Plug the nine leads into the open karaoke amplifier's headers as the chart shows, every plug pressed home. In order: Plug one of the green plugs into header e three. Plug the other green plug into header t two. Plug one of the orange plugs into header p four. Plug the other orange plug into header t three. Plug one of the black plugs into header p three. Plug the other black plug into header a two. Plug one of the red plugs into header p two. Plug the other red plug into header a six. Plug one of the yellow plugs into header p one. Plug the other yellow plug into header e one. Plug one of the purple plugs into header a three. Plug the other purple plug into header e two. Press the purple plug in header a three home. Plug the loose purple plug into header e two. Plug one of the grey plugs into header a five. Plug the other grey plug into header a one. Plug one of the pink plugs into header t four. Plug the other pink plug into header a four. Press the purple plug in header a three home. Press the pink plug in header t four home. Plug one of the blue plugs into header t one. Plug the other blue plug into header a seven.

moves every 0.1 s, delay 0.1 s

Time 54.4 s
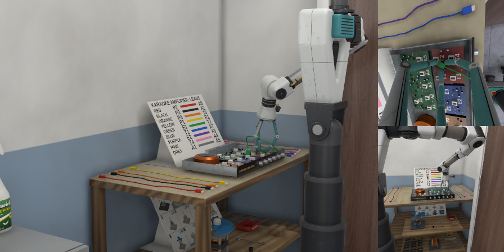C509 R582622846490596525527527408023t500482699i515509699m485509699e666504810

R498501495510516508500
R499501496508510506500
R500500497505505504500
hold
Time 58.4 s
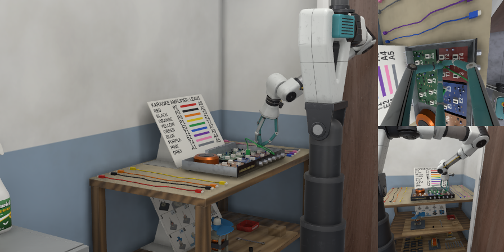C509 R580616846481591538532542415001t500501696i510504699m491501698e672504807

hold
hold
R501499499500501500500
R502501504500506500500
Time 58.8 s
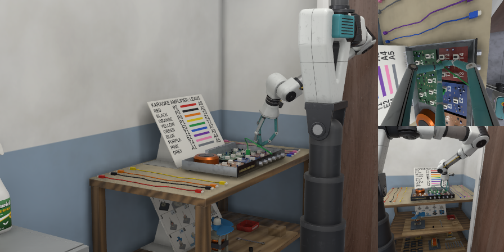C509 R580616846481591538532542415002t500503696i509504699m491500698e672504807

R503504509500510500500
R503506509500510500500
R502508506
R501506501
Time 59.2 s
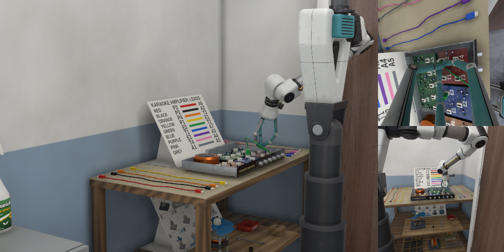C509 R581617849485591539524542412002t500503696i509504699m491500698e670504808

R500504499
hold
hold
Rt500499500i490496496m510500497
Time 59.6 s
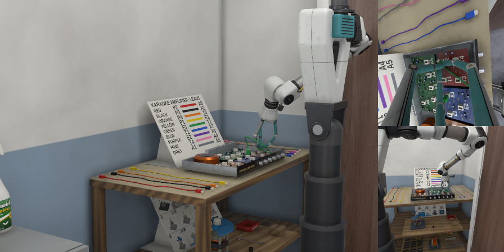C509 R581619849485591539523542412002t500503696i509504699m491500698e669505808

Rt500488502i499501499m501505500
Rt500481504i506505501m494509502
Rt500482503i507506501m494509502
hold
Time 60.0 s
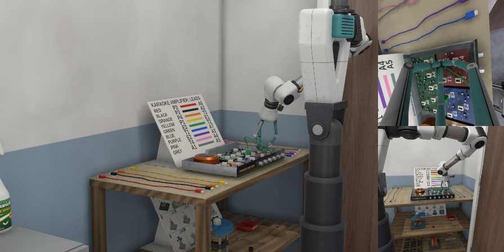C509 R581619849485591539523542412014t500487699i512507699m488506699e669505808

Ri502501500
hold
hold
R501497498
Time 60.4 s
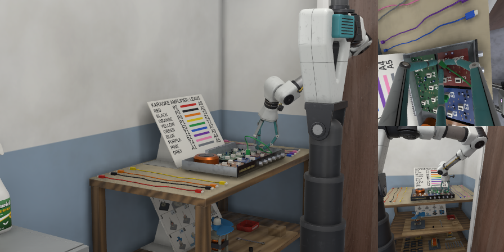C509 R581619849485591539523542412023t500482699i516509699m485509700e669505808

R501495499499500499500
R500495501495501498500
R499495503489502496500
R497496504485503494500
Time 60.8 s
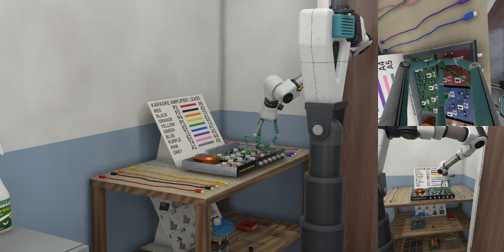C509 R582618849487592537523539411023t500482699i516509699m485509700e669505808

R496495504483503493500
R496496503482503493500
R497495503483503494500
R498496501488502495500
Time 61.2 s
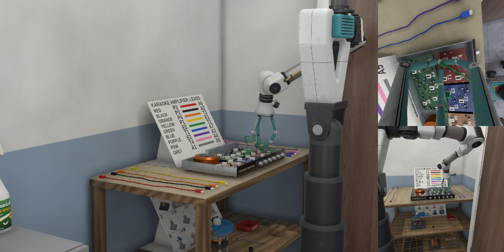C509 R581618850494598519522520405023t500482699i516509699m485509700e664503810

R499497499493501497500
hold
hold
R500498499
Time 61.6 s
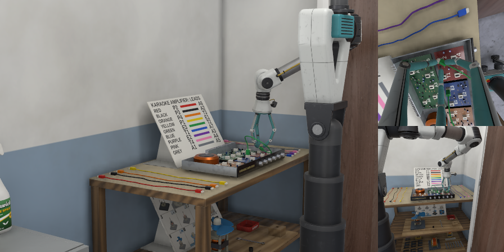C509 R581618850498599511521511403023t500482699i516509699m485509700e659503812

hold
hold
hold
hold
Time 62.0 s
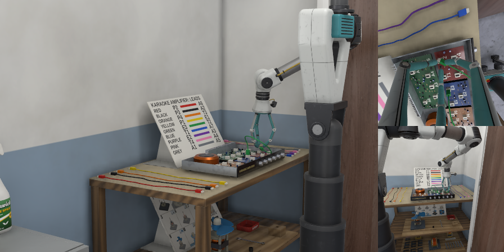C509 R581618850498599511521511403023t500482699i516509699m485509700e659503812

hold
hold
hold
hold
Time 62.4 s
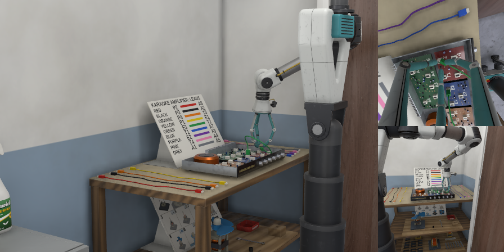C509 R581618850498599511521511403023t500482699i516509699m485509700e659503812

hold
hold
R506500497503499501500
R510502496505498501500
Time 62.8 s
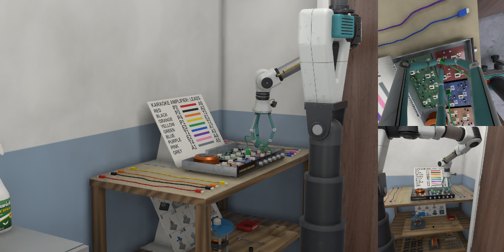C509 R581618850498599511521511403023t500482699i516509699m485509700e659503812

R510504495505498501500
R505504496
R500503497
R497501498
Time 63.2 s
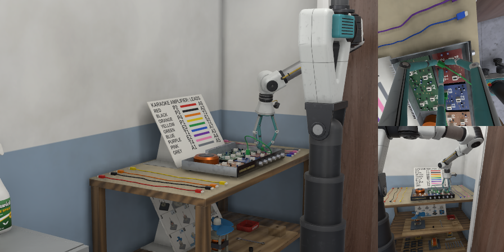C509 R583619849497599515523516404023t500482699i516509699m485509700e662503811

R496500498
R496500498
R495501498
R496502498
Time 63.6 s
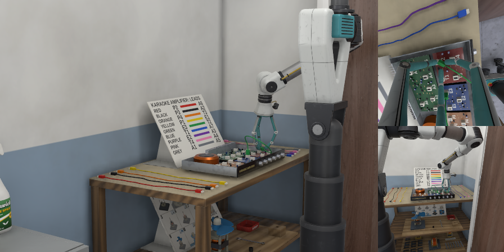C509 R582620849497599515523516404023t500482699i516509699m485509700e661503811

R497503497
R498503497
Rt500500501
R500501498
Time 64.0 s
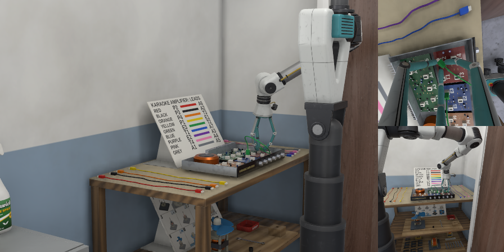C509 R581621849496599516523516404024t500481699i516509699m485509700e660504812

Rt500501500
Rt500502500
hold
Rt500503500
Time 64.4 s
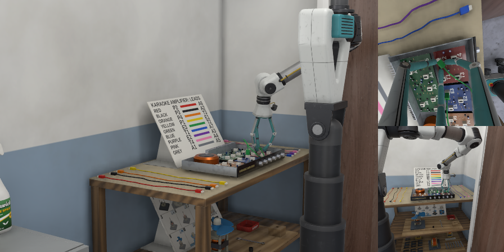C509 R581621849496599516523516404024t500481700i516509699m485509700e660504812

Rt500503499
hold
Rt500503499
Rt500503499
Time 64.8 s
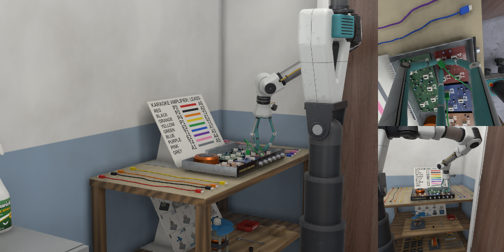C509 R581621849496599516523516404024t500481700i516509699m485509700e660504812

hold
Rt500503499
hold
hold
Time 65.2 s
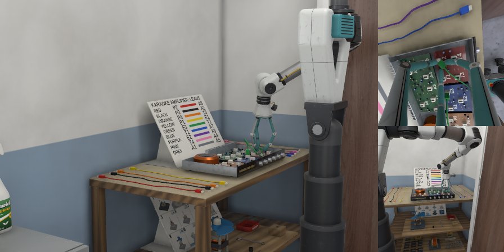C509 R581621849497599515523516404023t500483699i516509699m485509700e660504812

hold
hold
Rt500499501
Ri499500501
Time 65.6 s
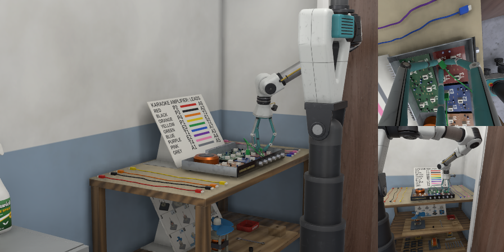C509 R581621849497599515523516404022t500484699i516509699m485509700e660504812

R500497499
R499496500t500499500
R498496500503501498500
R497497498507504492500
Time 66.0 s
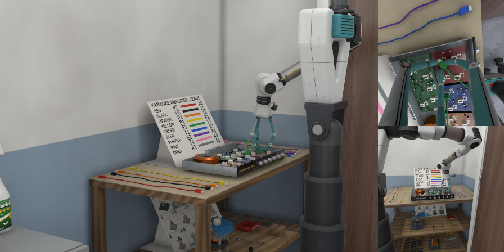C509 R581621849497599515523516404023t500482700i516509700m485509700e660504812

R496498496512506487500i500500499
R495499495515507483500
R495499495516507482500
R496499495516507482500
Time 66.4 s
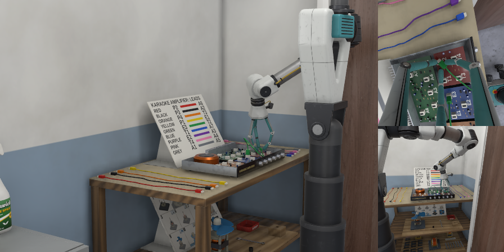C509 R581621849511596527520524405023t500482700i516509699m485509700e653505813

R496499496516507482500
R496500496516507481500
R496500496514506484500
R497499497510504489500
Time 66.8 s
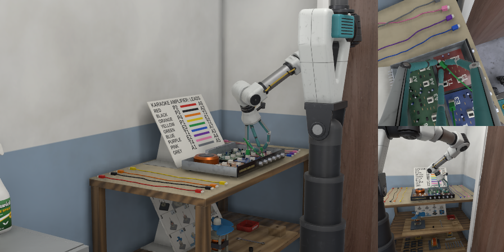C509 R581620849533585541519536409023t500482700i516509699m485509700e637508815

hold
hold
hold
R501499499
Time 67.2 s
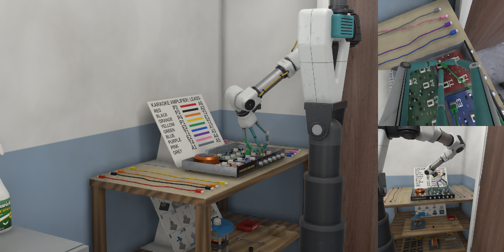C509 R581620849540580545519541411023t500482700i516509699m485509700e628510815

hold
hold
hold
hold
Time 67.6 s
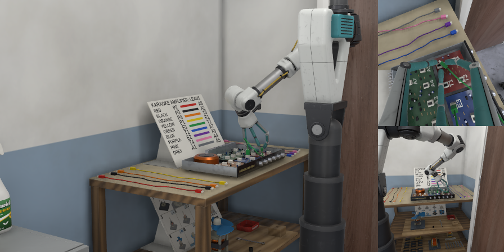C509 R581620850540580545519541411023t500482700i516509699m485509700e628511815

hold
hold
hold
R503499498503501505500
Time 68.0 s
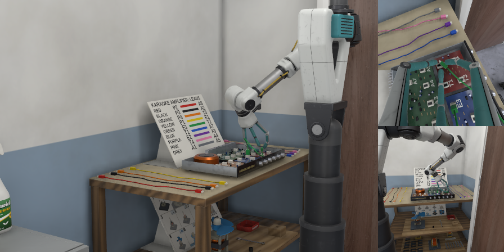C509 R581620850540580545519541411023t500482700i516509699m485509700e628511815

R505499497505501511500
R508500495507502515500
R508500495508502517500
R507500495508502517500
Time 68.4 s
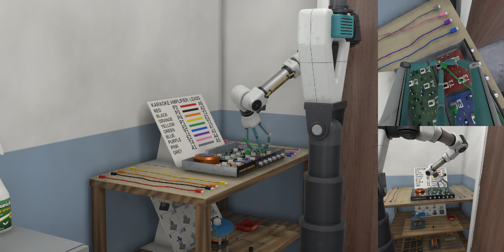C509 R582620849532581549513547413023t500482700i516509699m485509700e634510815

R505500495508502517500
R505500495508502517500
R504500495508501516500
R503499496505501512500
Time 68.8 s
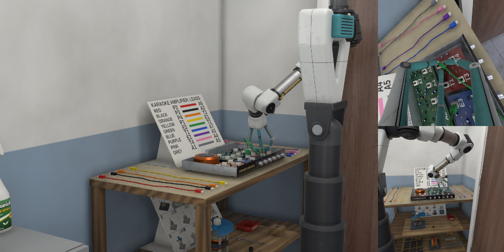C509 R583621849518581556501557418023t500482700i516509699m485509700e645511814

Re509497499
R500498498501500503500
hold
hold
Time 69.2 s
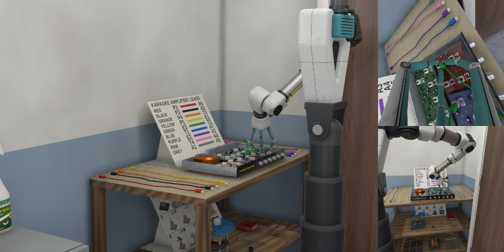C509 R582621848511580559496559420023t500482700i516509699m485509700e649511813

hold
hold
hold
R502500497506500504500e506507498
R503500496510501507500e510514496
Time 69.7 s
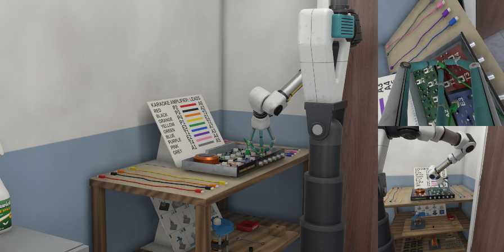C509 R583621848511580559496560420023t500482700i516509699m485509700e649511813

R503500495510501507500e510514496
hold
hold
hold
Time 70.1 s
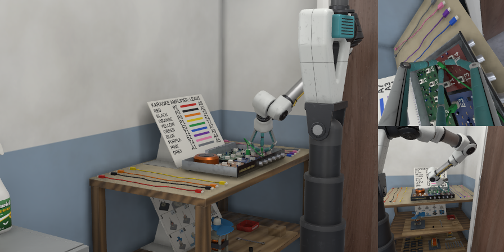C509 R583621848507575566491566426023t500482700i516509699m485509700e651514812

hold
Rt500503500i498499500m503498500
Rt500506500i496498500m504497500
Rm505497500
Rt500506500i496498500m505497500
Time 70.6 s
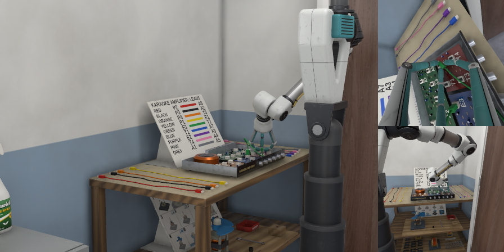C509 R583621848507575566491567426016t500487700i513508699m488507700e652514812

Rt500506500i496498500m505498500
Rt500506500i496498500m505497500
Rt500504498i496497498m505497497
Rt500508496i489493495m512493494
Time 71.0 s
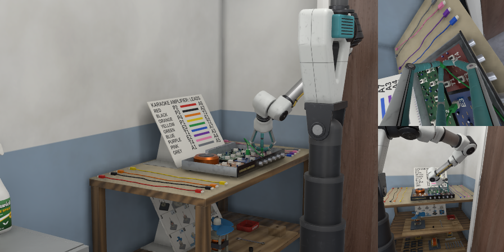C509 R583621848506575566491567426009t500491700i511507700m491505701e652514812

Rt500512494i482490492m518490491
Rm517492492
Ri483493493m517493493
R500496499t500509497i483493493m518493493
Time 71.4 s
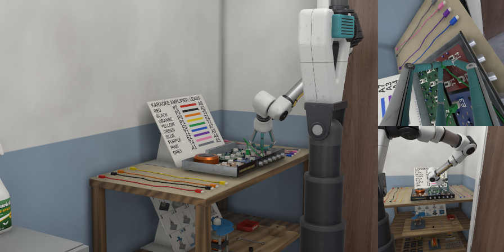C509 R583621848507574566491567426004t500494697i510504699m492503699e652514812

R500491499i482493493
R500482498
R501476498
R501480498t500506498i481493492m519493492
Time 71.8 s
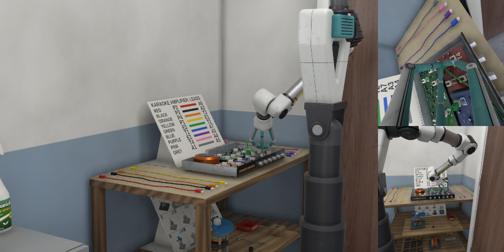C509 R583618848506575566491567426003t500496697i510505699m492503699e653514812

hold
hold
R499497499i481494492m520494492
hold
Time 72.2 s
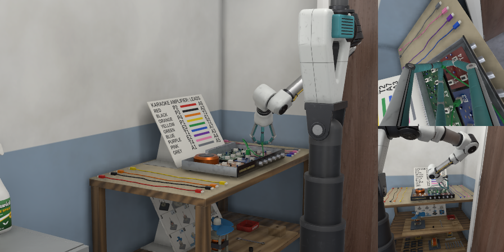C509 R583614848507575566491567426004t500496697i509505699m492503699e655512812

hold
hold
R500498499500503505500t500505499i482495493m519496493
R501498499499506510500t500503499i483496493m518496493
R502497500497511516500m518496493
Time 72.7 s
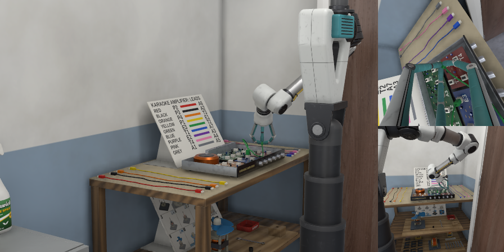C509 R583614848506575566490566426004t500496697i509506699m492504699e655512812

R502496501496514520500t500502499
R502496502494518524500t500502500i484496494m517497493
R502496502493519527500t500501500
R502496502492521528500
